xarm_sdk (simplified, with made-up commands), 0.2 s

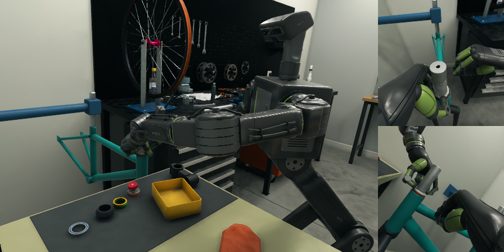R 526 -93 18, 62 36 -69, 61 33 72, 0, tips 14 41 124, 21 51 126, 4 50 125, -12 51 122, -28 53 109. L 525 -7 31, -28 -45 -85, -82 57 -3, 19, tips 17 -23 106, 17 -70 107, 6 -44 64, -10 -41 57, -21 -41 52. Base. Camera 414 896 414, -6 -96 -28, -100 4 6
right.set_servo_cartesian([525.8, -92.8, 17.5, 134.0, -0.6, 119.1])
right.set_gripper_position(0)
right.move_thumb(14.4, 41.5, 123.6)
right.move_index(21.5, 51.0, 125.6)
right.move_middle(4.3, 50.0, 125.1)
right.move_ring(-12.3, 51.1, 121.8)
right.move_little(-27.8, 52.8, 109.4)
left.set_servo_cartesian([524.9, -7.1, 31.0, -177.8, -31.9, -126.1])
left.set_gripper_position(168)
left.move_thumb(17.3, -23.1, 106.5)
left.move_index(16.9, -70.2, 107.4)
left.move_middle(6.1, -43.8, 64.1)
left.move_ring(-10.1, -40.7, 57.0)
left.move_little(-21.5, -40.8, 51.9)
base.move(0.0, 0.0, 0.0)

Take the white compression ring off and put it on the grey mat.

right.set_servo_cartesian([526.0, -92.8, 17.4, 134.0, -0.6, 119.1])
right.move_thumb(14.6, 43.6, 123.0)
right.move_index(20.7, 48.1, 124.6)
right.move_middle(4.4, 49.4, 124.7)
right.move_ring(-12.3, 51.2, 121.8)
right.move_little(-27.6, 53.5, 109.4)
left.set_servo_cartesian([525.0, -7.3, 32.8, -177.8, -31.9, -126.1])
left.set_gripper_position(36)
left.move_thumb(17.0, -28.5, 105.0)
left.move_index(17.0, -66.3, 105.8)
left.move_middle(6.1, -44.7, 63.0)
left.move_ring(-10.4, -40.9, 56.6)
left.move_little(-21.2, -41.7, 50.6)
base.move(-0.1, -0.1, 0.0)
